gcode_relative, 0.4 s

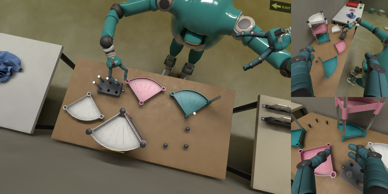R 587 -303 224, 59 58 -56, 70 -71 1, 44, tips 0 -31 145, 12 30 147, -12 30 147. L 346 206 578, 41 -70 -58, -86 -50 0, 126, tips 0 75 145, 12 -74 147, -12 -74 147. Base. Camera 817 -18 1208, -19 -10 -98, -41 91 -1

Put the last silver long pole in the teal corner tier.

T1 G91 G1 X25.9 Y-90.3 Z-6.4 A0.2 B0.1 C-13.0 S44.1
